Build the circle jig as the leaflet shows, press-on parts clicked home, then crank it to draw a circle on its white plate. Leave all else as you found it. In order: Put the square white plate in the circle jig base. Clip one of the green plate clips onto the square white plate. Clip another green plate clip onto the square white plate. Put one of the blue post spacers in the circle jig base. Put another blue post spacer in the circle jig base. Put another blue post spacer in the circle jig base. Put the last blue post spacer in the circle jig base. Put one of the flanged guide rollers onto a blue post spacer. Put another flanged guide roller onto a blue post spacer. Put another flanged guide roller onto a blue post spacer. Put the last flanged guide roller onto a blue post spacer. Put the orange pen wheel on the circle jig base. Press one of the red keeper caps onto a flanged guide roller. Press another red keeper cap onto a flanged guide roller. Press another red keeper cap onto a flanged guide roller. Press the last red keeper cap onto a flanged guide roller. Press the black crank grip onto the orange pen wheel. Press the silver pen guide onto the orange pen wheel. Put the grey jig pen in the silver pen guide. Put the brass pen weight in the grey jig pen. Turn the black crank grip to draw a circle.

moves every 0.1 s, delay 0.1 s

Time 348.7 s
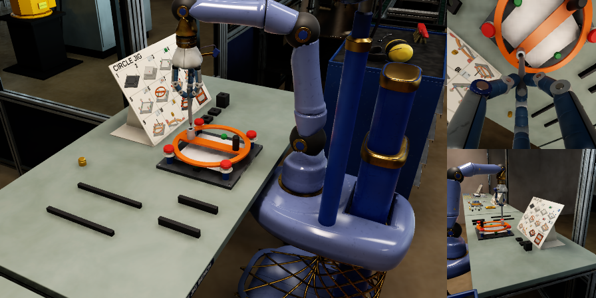C532 R475630545500600501485501401007t500489647i510506646m490506647e555580535

hold
R501502501
R501504502
R500504501
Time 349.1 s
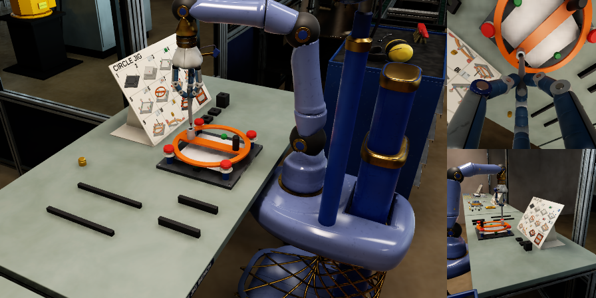C532 R476631546500600500485500401007t500489647i510506646m490506647e555580535

R500504500
R500505500
R500507500
R500509500
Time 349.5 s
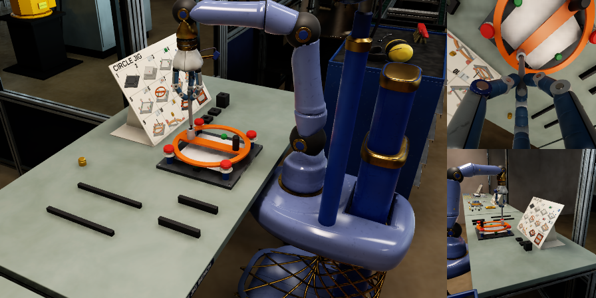C532 R476633546500600500485500401007t500489647i510506646m490506647e556580535

R500510500
R500513501
R500516500
R500518500
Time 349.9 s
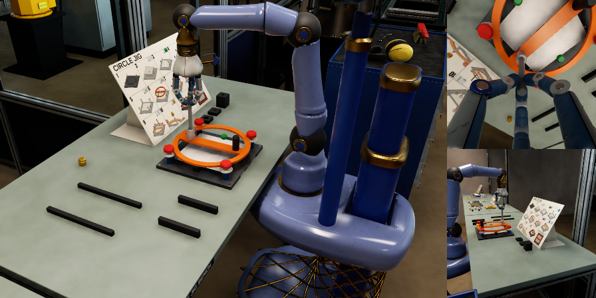C532 R475638546500600500485500401007t500489647i510506646m490506647e556580535

R501519500
R501518500
R500515500
R500509500
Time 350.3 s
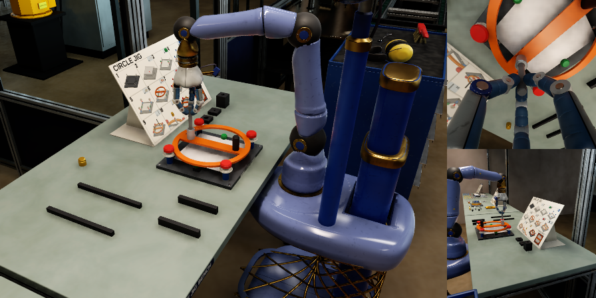C532 R476646546500600500485500401007t500489647i510506646m490506647e556580535

R500503500i484492490m516489489
hold
R500500500501500500500
hold
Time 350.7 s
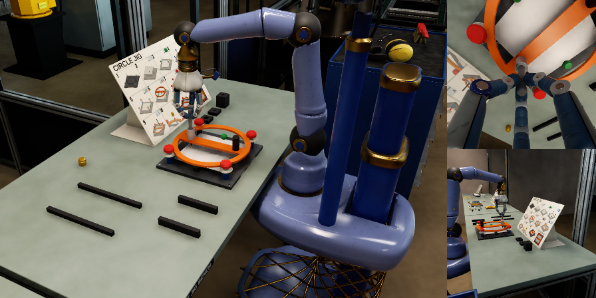C532 R475648546500600500485500401007t500489647i510506646m490505647e556580535

hold
Rt500506497i491496495m509495495
Rt500500499i499500500m501500500
Rt500499500i501500500m499500500
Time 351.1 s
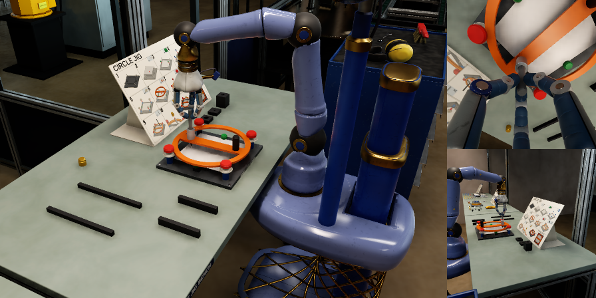C532 R475648546500600501485501401007t500489647i510506647m490505647e556580535

Rt500499500i501501500m499501500
Rt500498500i502501500m498501500
Rt500497500i502501500
Rt500494499i505503499m495503499
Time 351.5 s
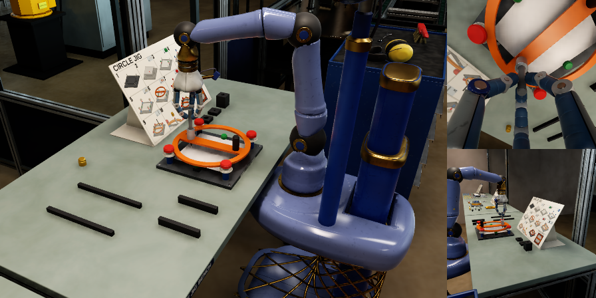C532 R475648546500600501485501401012t500486647i512507647m487507647e556580535

Rt500496500i504502500m496502500
Rm497502500
Rm499501500
R499491501
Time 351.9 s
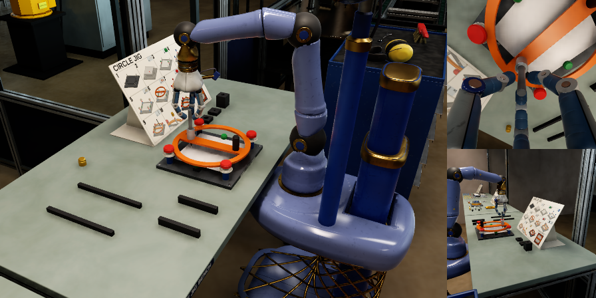C532 R475648546500600501485501401021t500482647i516509647m484509647e556580535

R497477502
R489473506
R475481512
R468490515
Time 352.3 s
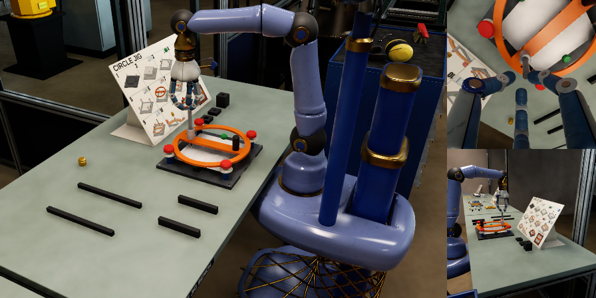C532 R472639548499600501485501401021t500482647i516509647m484509647e554580536

R470495514
R479497510
hold
R498500501
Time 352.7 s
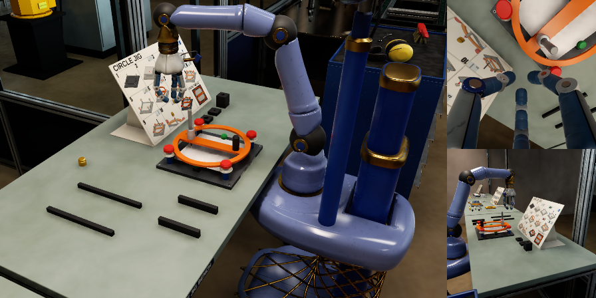C532 R461637553500600501485501401021t500482647i516509647m484509647e542584544

hold
hold
B500502500
B500510500
B500521500
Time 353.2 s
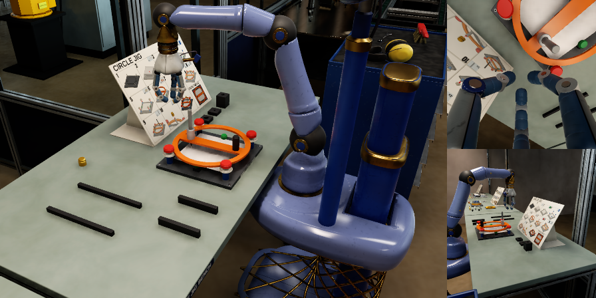C532 R461637553500600501485501401021t500482647i516509647m484509647e541584544

B500531501
B500539501
B500543500
B500545500
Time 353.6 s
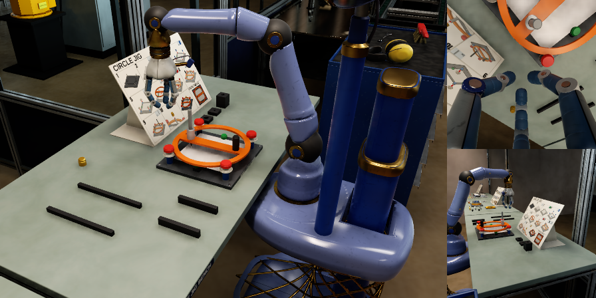C532 R455637541500600501485501401021t500482647i516509647m484509647e535584532

B500544501
B500540501
B500532501
B500522500
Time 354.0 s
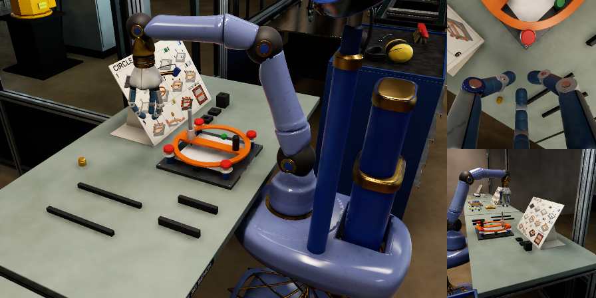C532 R447637524500600501485501401021t500482647i516509647m484509647e527584515

B500511500
hold
hold
hold
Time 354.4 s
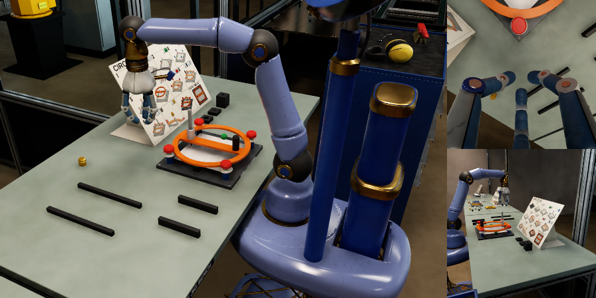C532 R444637519500600501486501401021t500482647i516509647m484509647e524584509

R485509502500505501500t500499500
R469518505500509503500t500493500i505503500m495503500
R460525507500512504500
R458526507500513505500i505503500m495503500
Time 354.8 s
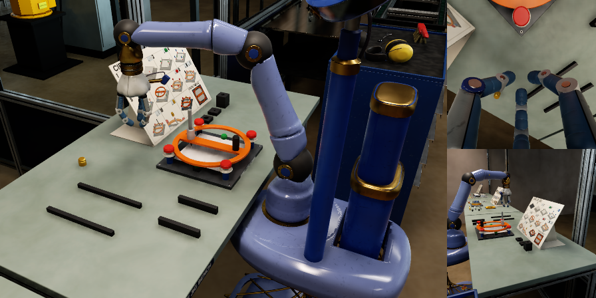C532 R437641520498600501479501402023t500480647i517510647m483509647e519587512

R456526508500513505500
R456527508500514505500
R456527508500514505500
R455527507500513506500
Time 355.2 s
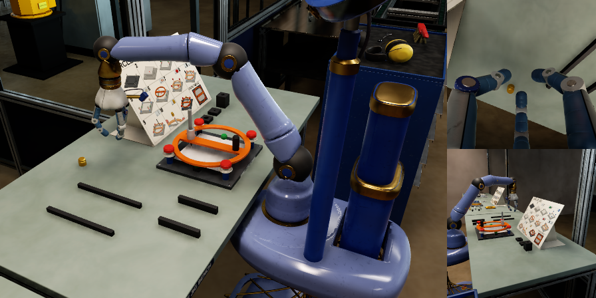C532 R418653523492600502459498409034t500475647i522512647m478512647e504596515

R456527507500513506500
R459525507499513506500
R464521507499511505500
R471517506500508504500
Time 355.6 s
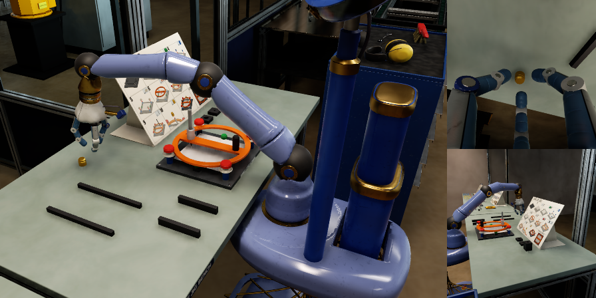C532 R399664526486599503442494419034t500475647i522513647m478512647e488610516

R483510503500505503500
hold
hold
hold
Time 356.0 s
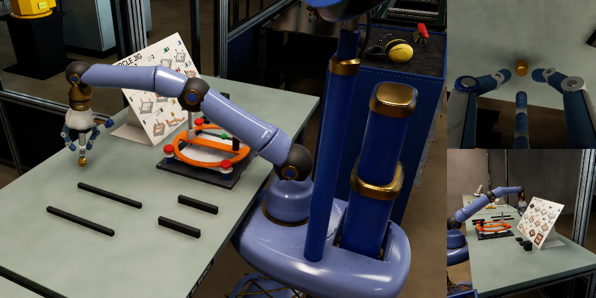C532 R391669528483599503436492424034t500475647i522513647m478512647e482619516

hold
hold
R499499500
hold
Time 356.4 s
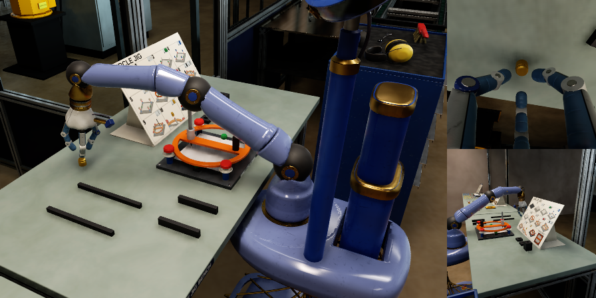C532 R391669528483598503436491424034t500475647i522513647m478512647e482618516

hold
hold
R499506500
R498513499
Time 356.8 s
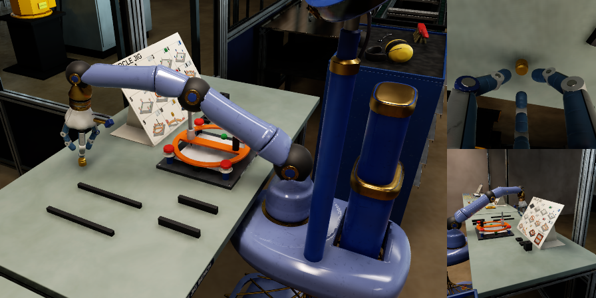C532 R391669528483598503436491424034t500475647i522513647m478512647e482619515

R498516500
R499516500
R499515500
R498513500
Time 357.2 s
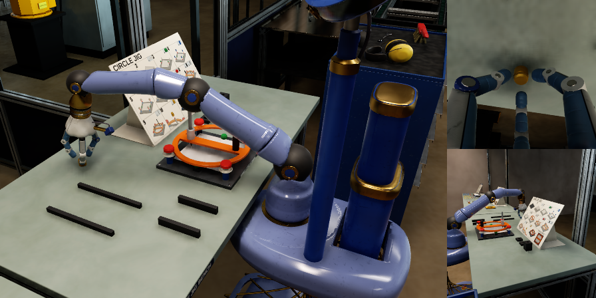C532 R390676528483598503436491424034t500475647i522513647m478512647e482619516

R499508501
R500503501
hold
Rt500503500i497498500m503499500
Rt500505500i495497500m505498500
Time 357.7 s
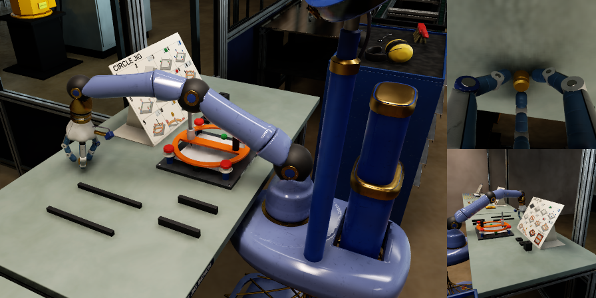C532 R390679528483598503436491424034t500475647i522513647m478512647e481620516

Rt500505500
Rt500505500i495497500m504497500
Rt500505500i495497500m504497500
Rt500505500i495497500m504497500
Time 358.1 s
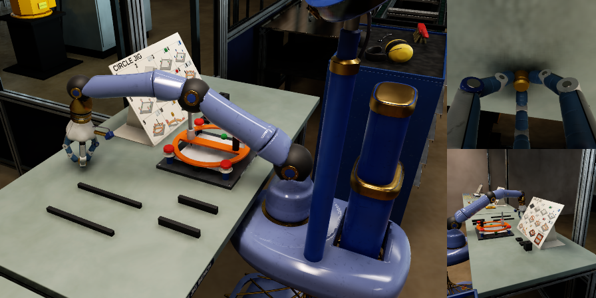C532 R390679528483598503436491424023t500480647i517510647m483510647e481620516

Rt500500499i499500500m505497500
Rt500504498i494497497m504498498
Rt500508496i489494494m509495495
Rt500510496i488493493m510495494
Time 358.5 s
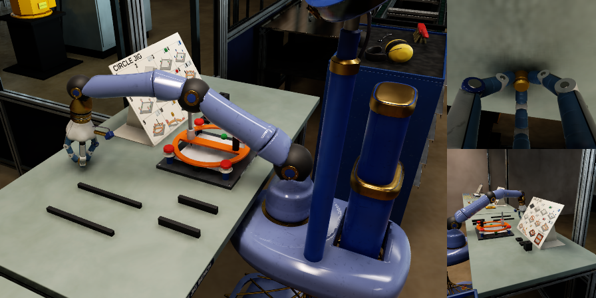C532 R390679528483598503436491424020t500482647i516509647m485509647e481620516

Ri489493494
Rt500508497
hold
hold
R501491500
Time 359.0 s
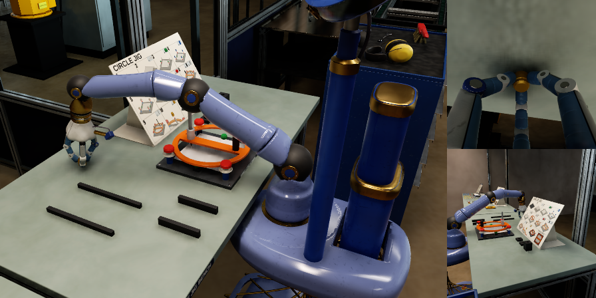C532 R390679528483598503436491424018t500483647i515509647m485508647e481620516

R501482499
R501476499
R502474500
R503473500
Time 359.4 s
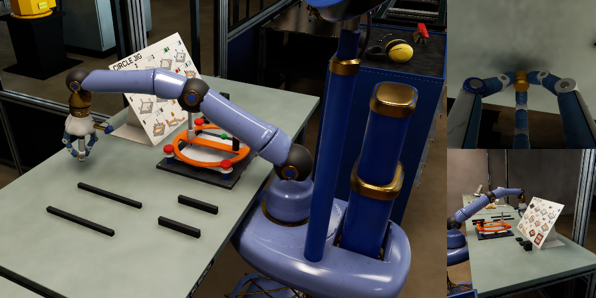C532 R390673528482598503436491424018t500483647i515509647m485508646e481620516

R503473499t500509496i488492494m511494494
R503473499t500510495i487491493m512494493
R503475500t500511495i486491492m513493493
R502485500
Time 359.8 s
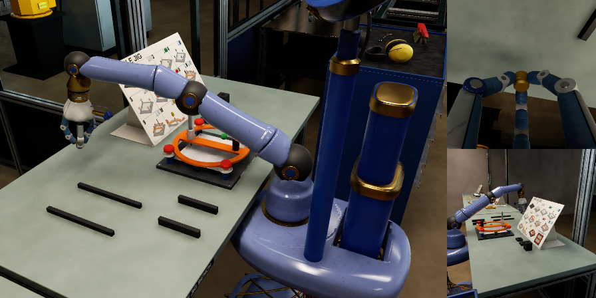C532 R391661528482598503436491424018t500483647i515508647m486508646e480621514

hold
R501500500
hold
R502499500
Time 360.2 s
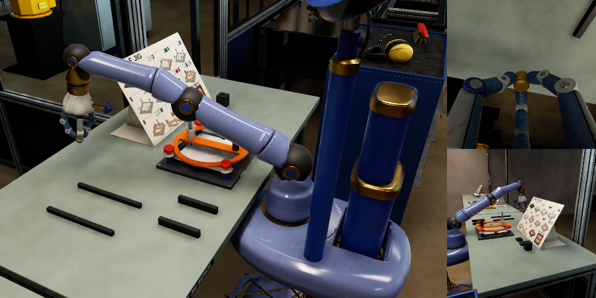C532 R392657528483598503436491424018t500483646i515508647m486508646e478625512

R509494502
R518488505
R529483506
R536479508499501499500
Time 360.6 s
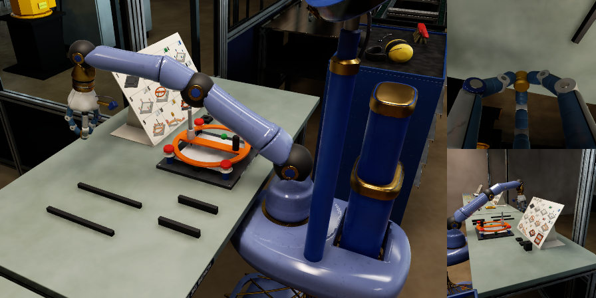C532 R397654529483598504436491424018t500483646i515508647m486508646e484615515

R541475509499501498500
R544474510
R547474510
R548474511499501498500
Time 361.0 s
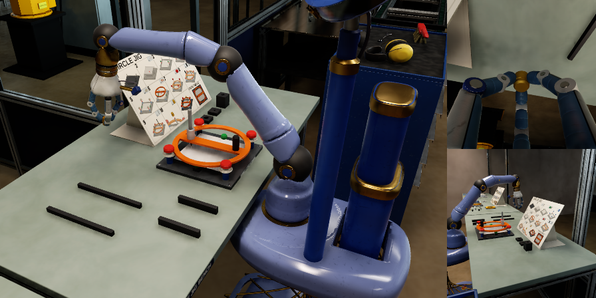C532 R413645532484599503435492424018t500483646i515508647m486508646e502597517

R548478512
R549484512500501498500
R552490512500501498500
R552495512499500497500
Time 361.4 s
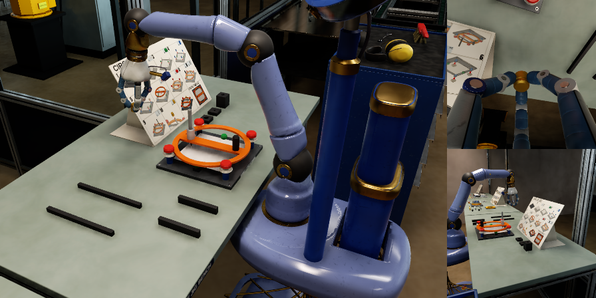C532 R438636538485599503434492425018t500483646i515508647m486508646e522586514

R553500513499500497500
R552503512
R549504512500501498500
R543504511
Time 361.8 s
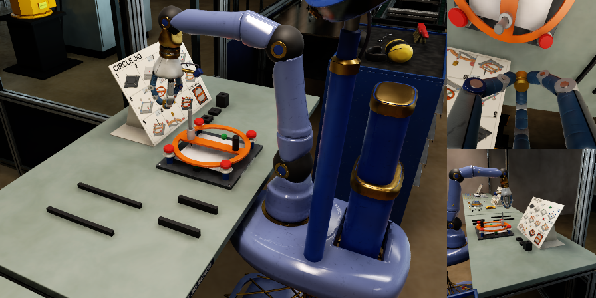C532 R461636543487599503433493426018t500483646i515508647m486508646e539580505

R536503509
R528501506499500498500
R515501503
hold
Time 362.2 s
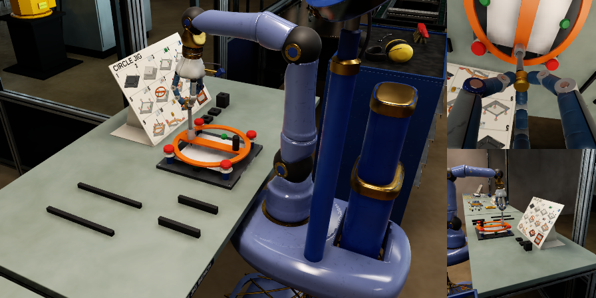C532 R475638546488599502433493426018t500483646i515508647m486508646e548579497

hold
hold
R500501500
R501503500
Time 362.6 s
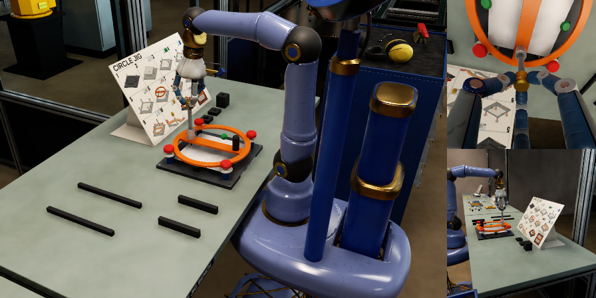C532 R476638546489599502433494426018t500483646i515508647m486508646e548579497

R501504500
R500504500
R500505500
R500507500
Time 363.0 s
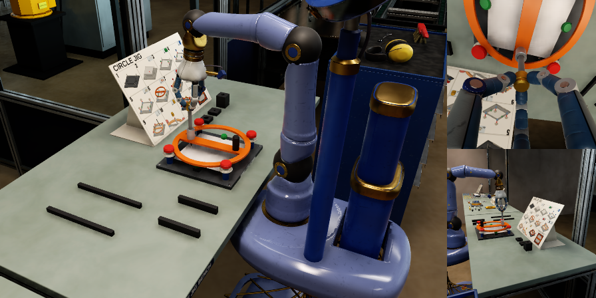C532 R476640546489599502433494426018t500483646i515508647m486508646e549579497

R500509500
R500509500
R500506500
hold
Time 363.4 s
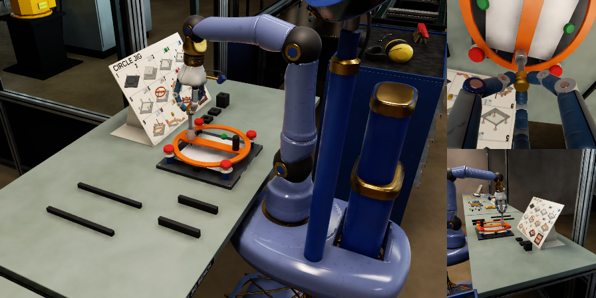C532 R476644546489599502433494426018t500483646i515508647m486508646e548579497

hold
Rt500506497i493495496m506496497
Rt500501500i499500500m501500500
Rt500499500i501500500m499500500
Rt500498500i501501500m499501500
Rt500498500i502501500m498501500
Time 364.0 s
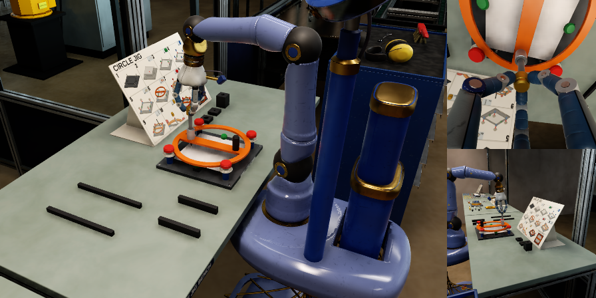C532 R476644546489599502433494426021t500481647i516509647m484509647e549579497

Rt500497500i502501500m498501500
Rt500497500i503501500m497501500
Ri502501500m498501500
hold
hold
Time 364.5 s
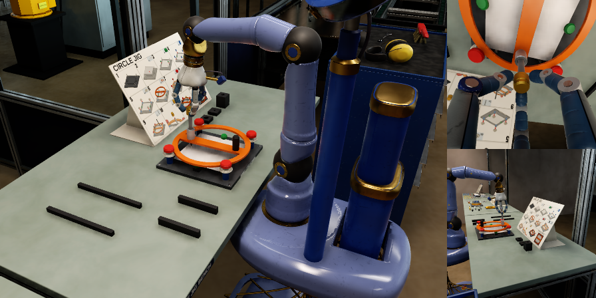C532 R476644546489599502433494426028t500478647i519511647m481511647e548579497

R502492499t500498500i501501499m498501500
R505477498
R512476494501492500500t500499500
R521492490502480498500i501501500
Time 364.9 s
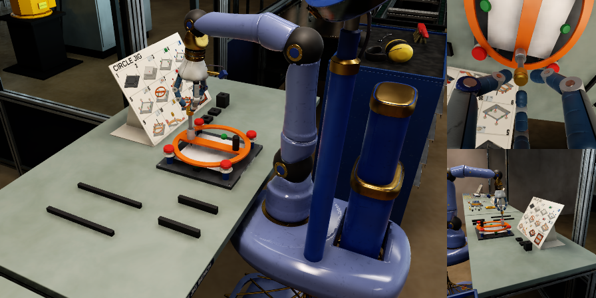C532 R477638545489599502434494425031t500476647i520511646m480511647e549579496

R527506488502472497500
R528512487502469497500
R528514487502469497500
R528514487502469496500
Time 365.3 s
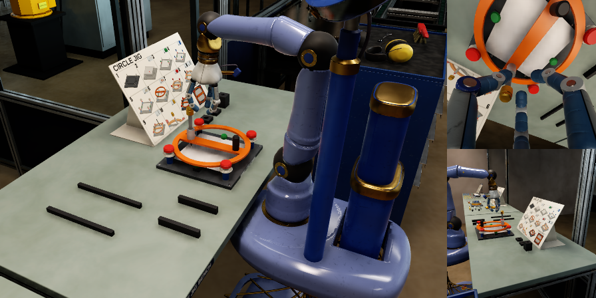C532 R489641539492600502471499404032t500476647i520512646m479512647e557580489

R527514487502469496500e517504484
R527514487501469497500
R527514487500469497500
R525513488500471497500
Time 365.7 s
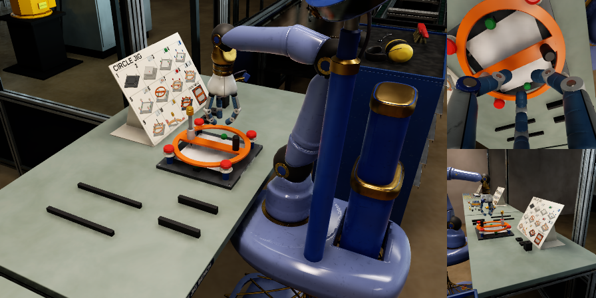C532 R501647534496600501518502402032t500476647i521512646m479512647e566581482

R522512489501474497500
R520510491500478497500
R514507494500485498500
R505503498500493499500
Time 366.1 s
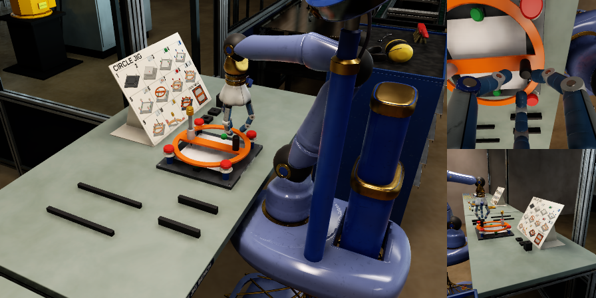C532 R511652529499600501553501415032t500476647i521512646m479512647e574584479

hold
R500500500
hold
R500505500
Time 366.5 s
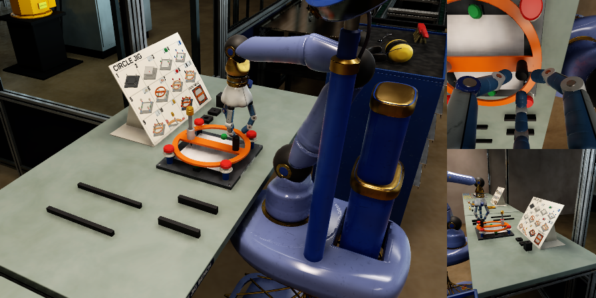C532 R512653529500600501556501417032t500476647i521512646m479512647e576585479

R500515500
R500521499
R500522499
R500516500e496499499
